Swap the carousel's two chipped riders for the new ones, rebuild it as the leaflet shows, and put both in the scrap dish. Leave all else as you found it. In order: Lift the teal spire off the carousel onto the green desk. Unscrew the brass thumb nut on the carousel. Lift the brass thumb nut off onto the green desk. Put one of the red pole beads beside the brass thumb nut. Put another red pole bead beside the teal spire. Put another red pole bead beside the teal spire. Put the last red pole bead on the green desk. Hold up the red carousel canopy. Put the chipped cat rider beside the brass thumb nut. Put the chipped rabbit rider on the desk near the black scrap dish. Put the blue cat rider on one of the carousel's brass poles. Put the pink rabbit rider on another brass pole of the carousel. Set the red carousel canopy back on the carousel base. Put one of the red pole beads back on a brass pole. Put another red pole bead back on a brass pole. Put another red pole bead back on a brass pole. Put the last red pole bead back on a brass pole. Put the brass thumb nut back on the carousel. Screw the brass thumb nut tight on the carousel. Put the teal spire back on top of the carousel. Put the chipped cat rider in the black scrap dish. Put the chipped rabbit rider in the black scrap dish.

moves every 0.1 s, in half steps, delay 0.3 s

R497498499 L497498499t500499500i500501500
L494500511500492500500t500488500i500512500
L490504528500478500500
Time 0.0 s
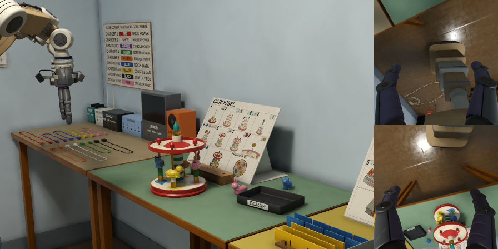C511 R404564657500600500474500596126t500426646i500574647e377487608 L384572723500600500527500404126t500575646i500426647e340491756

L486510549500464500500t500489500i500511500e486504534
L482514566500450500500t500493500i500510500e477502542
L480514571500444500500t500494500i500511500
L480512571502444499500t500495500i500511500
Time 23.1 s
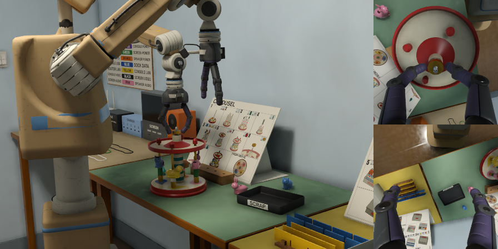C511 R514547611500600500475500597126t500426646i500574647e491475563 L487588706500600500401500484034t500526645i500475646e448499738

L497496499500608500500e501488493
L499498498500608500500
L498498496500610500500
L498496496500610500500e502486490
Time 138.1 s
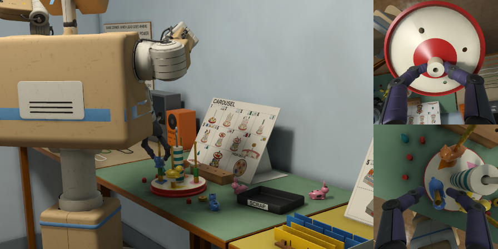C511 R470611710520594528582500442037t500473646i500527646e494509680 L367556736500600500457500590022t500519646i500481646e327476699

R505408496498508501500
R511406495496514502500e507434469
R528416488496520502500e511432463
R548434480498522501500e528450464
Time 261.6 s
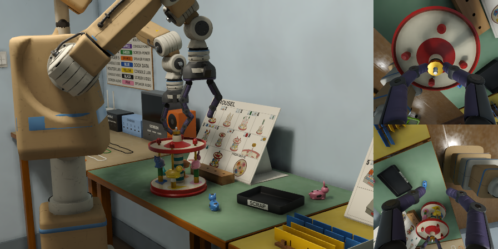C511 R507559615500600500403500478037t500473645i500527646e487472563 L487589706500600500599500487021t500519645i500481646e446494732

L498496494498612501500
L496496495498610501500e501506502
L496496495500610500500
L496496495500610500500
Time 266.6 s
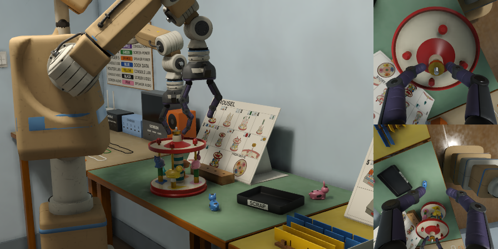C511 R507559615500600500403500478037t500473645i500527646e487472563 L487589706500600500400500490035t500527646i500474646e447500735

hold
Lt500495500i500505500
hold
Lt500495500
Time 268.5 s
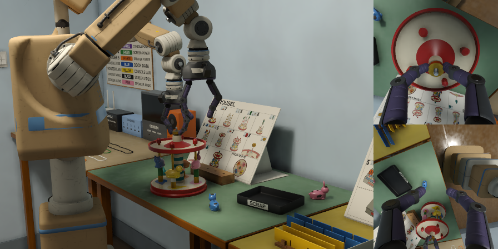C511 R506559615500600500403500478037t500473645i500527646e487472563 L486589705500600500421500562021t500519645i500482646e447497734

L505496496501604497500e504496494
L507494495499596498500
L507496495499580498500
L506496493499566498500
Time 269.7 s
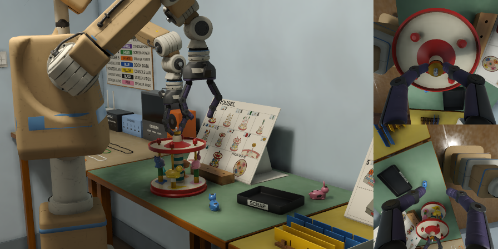C511 R507559615500600500403500478037t500473645i500527646e487472563 L486589707499600500578500563021t500519645i500482646e446494733

L502496488499544498500
L500496489500542500500
L500496489500540500500e505514502
L498496490500530500500e502514506
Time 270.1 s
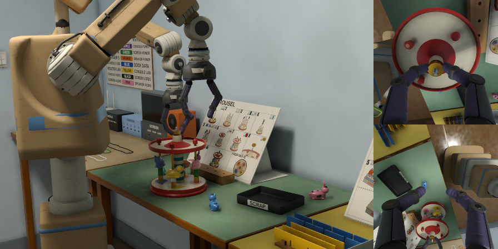C511 R507559615500600500403500478037t500473645i500527646e487472563 L487589707500600500595500532021t500519645i500482646e446493732

L494496492498520501500
L491496493498516501500
L491496495500516500500i500536478
L491496495500514500500
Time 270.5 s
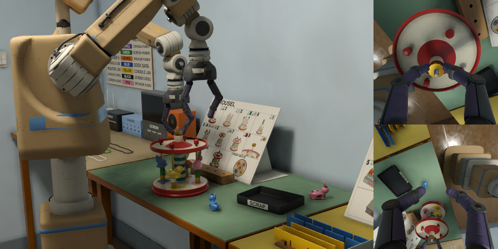C511 R507559615500600500403500478037t500473645i500527646e487472563 L488589706500600500600500510019t500519645i500484645e447495733

L491498495501514502500t500470484i500533480
L491498495501516502500
L497496497500500500500
L498496494t500471485i500527484
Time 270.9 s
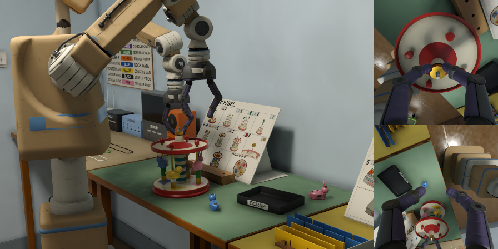C511 R507559615500600500403500478037t500473645i500527646e487472563 L488589706501600500600499500015t500519645i500487644e446494733

Lt500480490i500524485
hold
Lt500480489i500526483
Lt500478488i500527482
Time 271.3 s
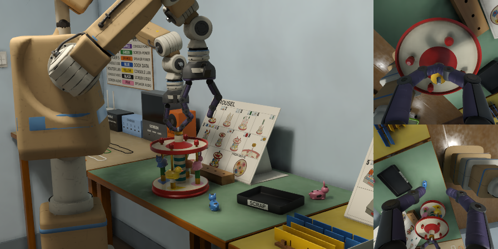C511 R506559615500600500403500478037t500473645i500527646e487472563 L488589707501600500600499498000t500507641i500499639e446495733

Lt500478487
Lt500483490i500521487
L499496492t500502498i500500499
L500496494t500519503i500478506
L500496496t500523503i500472506
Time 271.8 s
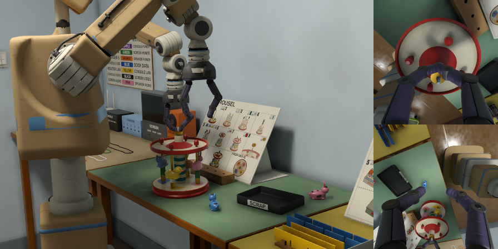C511 R507559615500600500403500478037t500473645i500527646e487472563 L488589707501600500600499498000t500506643i500499641e446494733

L500496496t500524504i500472506
L498496496t500516502i500486502
L499496503t500504500i500495500
L498496505t500498500
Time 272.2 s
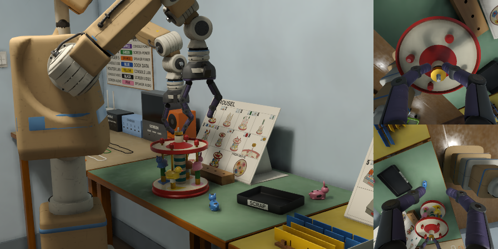C511 R506559615500600500403500478037t500473645i500527646e487472563 L488589707501600500600499497028t500524645i500479646e446495733

L497498503t500496500
L498498501
L498496501
hold
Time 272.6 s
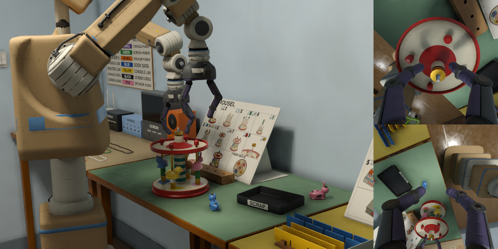C511 R507559615500600500403500478037t500473645i500527646e487472563 L488589708501600500600499497044t500532646i500471647e446495733

hold
hold
L499498498
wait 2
L499496487t500498500i500502500
L499496477t500494499i500508499
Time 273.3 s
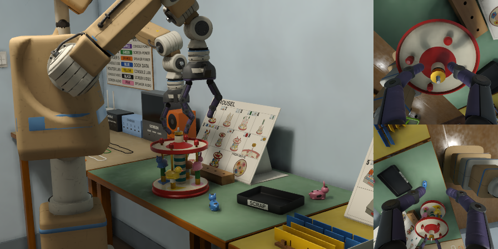C511 R507559615500600500403500478037t500473645i500527646e487472563 L488589708501600500600499497043t500530646i500471647e446495734

L502496473501500502500t500499500i500501500
L503496475t500499500i500501500
L500496485t500502500
Li500499500
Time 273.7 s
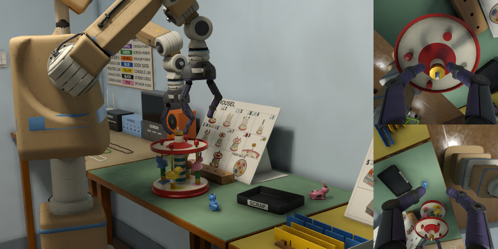C511 R506559615500600500403500478037t500473645i500527646e487472563 L488589705501600500600499497035t500526646i500474646e447495733

hold
hold
Lt500495500i500504500
hold
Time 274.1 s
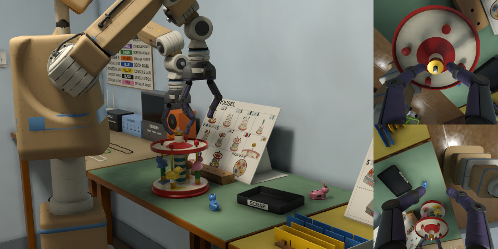C511 R507559615500600500403500478037t500473645i500527646e487472563 L489588703500600500600500497038t500528646i500473646e449494731

Li500504500
Lt500495500i500504500
Li500504500
Lt500496500i500504500
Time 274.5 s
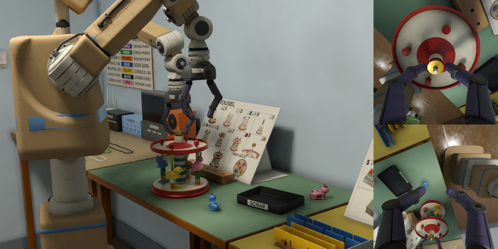C511 R507559615500600500403500478037t500473645i500527646e487472563 L489588703500600500600500497028t500522646i500477646e448494731

Lt500495498i500507498
Lt500483493i500524490
Lt500473487i500538479
Lt500470484i500542474
Lt500470484i500542475
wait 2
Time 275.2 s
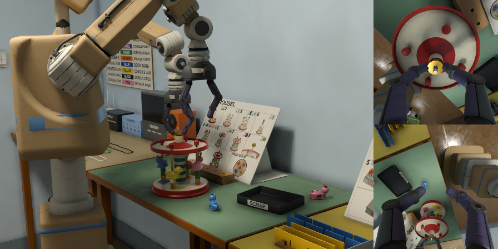C511 R507559615500600500403500478037t500473645i500527646e487472563 L489589703500600500600500497022t500519645i500480646e449495731

L497496497500500500500
L497496497500502500500
L497496499500506500500
L497496499500508500500
L497496497500510500500
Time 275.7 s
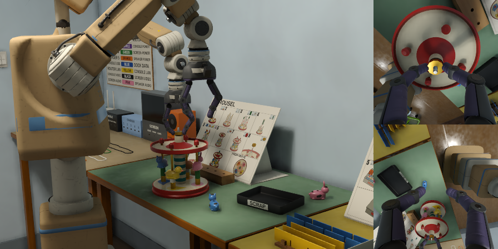C511 R507559615500600500403500478037t500473645i500527646e487472563 L489589703500600500600500496021t500519645i500481646e449495731

L497496497500512500500
L497496499500516500500
L497496499500518500500
L497496497500520500500
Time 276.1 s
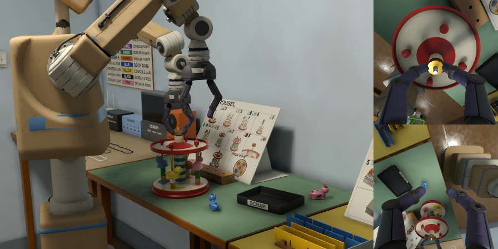C511 R507559615500600500403500478037t500473645i500527646e487472563 L489589703500600500599500489021t500519645i500481646e449494731

L497496497500522500500
L497496497500518500500
L497496499502510499500
L497496499502508499500
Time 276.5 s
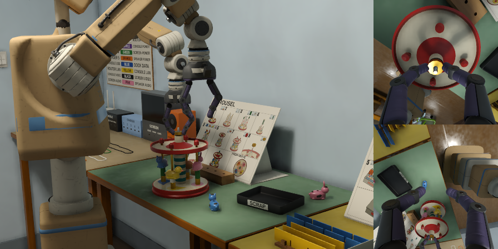C511 R507559615500600500403500478037t500473645i500527646e487472563 L489589703500600500597500476021t500519645i500481646e448494730

L497496497500498500500
hold
hold
hold
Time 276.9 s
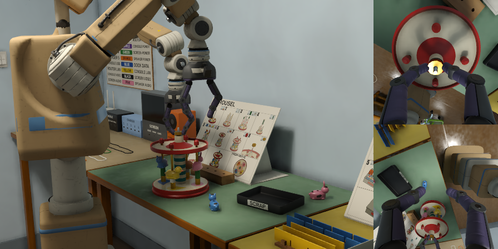C511 R507559615500600500403500478037t500473645i500527646e487472563 L489589703500600500595500470021t500519645i500481645e449494730

hold
Lt500478491i500531485
Lt500493498i500510497
Lt500501500i500499500
Lt500503500i500497500
Lt500505500i500495500
L499498498t500507500i500493500
hold
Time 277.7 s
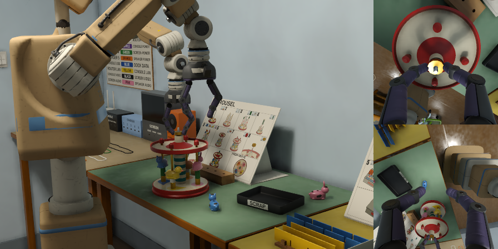C511 R506559615500600500403500478037t500473645i500527646e487472563 L489589703500600500596500471025t500521646i500480646e448494730

hold
L497492499
L497470499
L497450499
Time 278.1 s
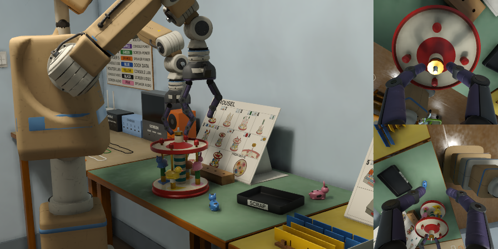C511 R507559615500600500403500478037t500473645i500527646e487472563 L489589703500600500596500471038t500528646i500473646e449494730

L496448502
L494460511
L486486538
L478512566
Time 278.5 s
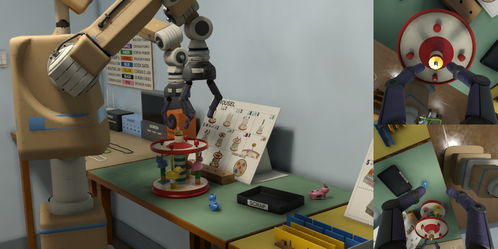C511 R506559615500600500403500478037t500473645i500527646e487472563 L489580704500600500596500471040t500528646i500472646e446489730

L471532581500498500500
L468544589
L469550591e464548550
L469552587502498499500
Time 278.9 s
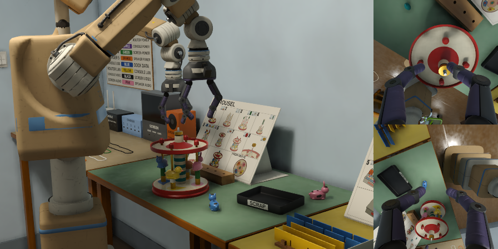C511 R507559615500600500403500478037t500473645i500527646e487472563 L485581714500600500596500471040t500528646i500472646e441490735

L471558586e467556540
L471562581502498499500e474554531
L473570576e480558524
L478578566501498497500e483564520
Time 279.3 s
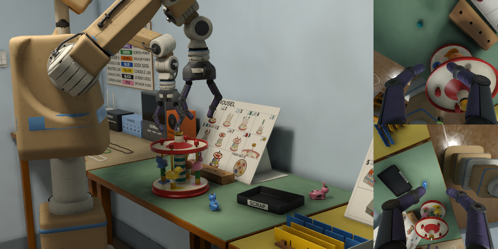C511 R506559615500600500403500478037t500473645i500527646e487472563 L479593734500600499596500472040t500528646i500472646e432499746

L481588553e494566511
L486588538502498499500
L491572519502498499500
L496550506501498497500
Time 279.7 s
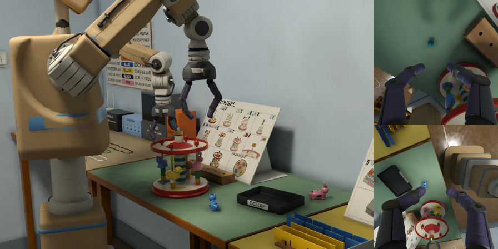C511 R507559615500600500403500478037t500473645i500527646e487472563 L473610751500600499597500474040t500528646i500472646e426512752

L497526499
hold
hold
hold
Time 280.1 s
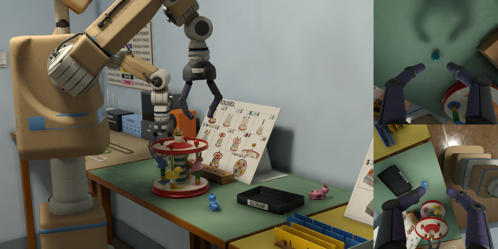C511 R507559615500600500403500478037t500473645i500527646e487472563 L472625755499600500597500475040t500528646i500472646e428522752

hold
L499500498
L498512496t500497500i500504500
L496528495t500488497i500518495
L498538496t500495499i500507499
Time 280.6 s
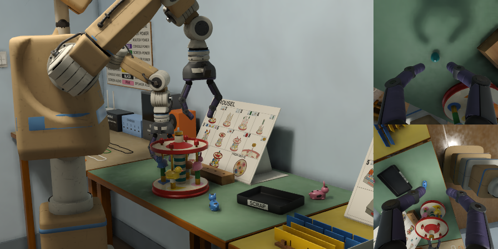C511 R507559615500600500403500478037t500473645i500527646e487472563 L472625755500600500597500475040t500528646i500472646e428522752

L498542496t500502501i500497501
L498534496
L498522496
L497510497
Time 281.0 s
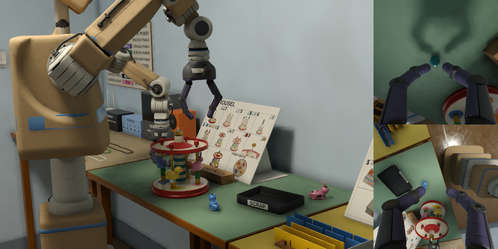C511 R507559615500600500403500478037t500473645i500527646e487472563 L472633755500600500597500475022t500521644i500482644e430526751

hold
hold
Lt500495500i500504500
hold
